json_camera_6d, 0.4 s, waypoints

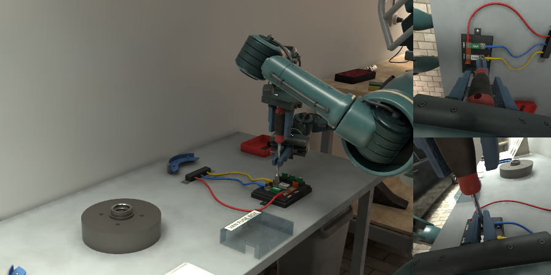R 207 69 1570, -47 53 -71, -87 -17 45, 7. L 209 -22 1543, -2 95 32, -67 -25 70, 46. Base. Camera 652, 2 -95 -31
{"right": {"position": [0.207, 0.069, 1.570], "rotation": [-0.119, -0.831, -0.544, -0.874, -0.172, 0.454], "gripper": 0.007}, "left": {"position": [0.209, -0.022, 1.543], "rotation": [-0.745, 0.200, -0.637, -0.667, -0.248, 0.702], "gripper": 0.046}, "base": [0.000, 0.000, 0.000]}

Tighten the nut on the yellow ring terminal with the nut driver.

{"right": {"position": [0.207, 0.069, 1.570], "rotation": [-0.124, -0.828, -0.547, -0.877, -0.166, 0.451], "gripper": 0.007}, "left": {"position": [0.209, -0.023, 1.543], "rotation": [-0.599, 0.243, -0.763, -0.801, -0.200, 0.564], "gripper": 0.000}, "base": [0.000, 0.000, 0.000]}
